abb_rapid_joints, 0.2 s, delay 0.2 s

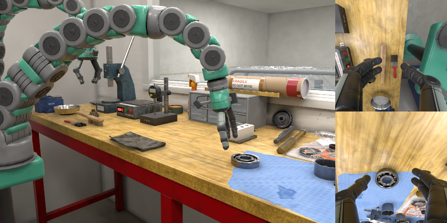R joints 50 16 0 12 -1 24 -78, 525 -790 968, 12 -18 -98, 88 48 2, 91, tips 0 -55 146, 12 53 147, -12 53 147. L joints -36 4 -5 19 10 30 40, 407 -119 1115, 0 0 -100, -100 -2 0, 40, tips 0 29 146, 12 -28 147, -12 -28 147. Camera -130 -1280 1198, 64 75 -18, 76 -65 -1
T_ROB_R: MoveAbsJ [50.0,16.1,-0.1,11.7,-1.3,24.2,-78.2], vmax, fine, tool0;
T_ROB_R: g_MoveTo 90.7;
T_ROB_R: Set_thumb [0.0,-54.7,145.9];
T_ROB_R: Set_index [11.5,53.2,146.8];
T_ROB_R: Set_middle [-11.5,53.0,146.9];
T_ROB_L: MoveAbsJ [-36.1,4.4,-4.9,19.2,9.6,29.9,39.5], vmax, fine, tool0;
T_ROB_L: g_MoveTo 40.1;
T_ROB_L: Set_thumb [0.0,29.4,145.8];
T_ROB_L: Set_index [11.5,-27.7,146.6];
T_ROB_L: Set_middle [-11.5,-27.9,146.7];

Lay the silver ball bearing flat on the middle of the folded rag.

T_ROB_R: MoveAbsJ [50.3,19.3,0.4,6.8,-1.8,28.5,-75.8], vmax, fine, tool0;
T_ROB_R: g_MoveTo 100.0;
T_ROB_R: Set_thumb [0.0,-59.3,145.2];
T_ROB_R: Set_index [11.5,58.1,146.0];
T_ROB_R: Set_middle [-11.5,57.6,146.1];
T_ROB_L: g_MoveTo 40.0;
T_ROB_L: Set_thumb [0.0,29.4,145.9];
T_ROB_L: Set_index [11.5,-27.9,146.1];
T_ROB_L: Set_middle [-11.5,-28.5,146.8];
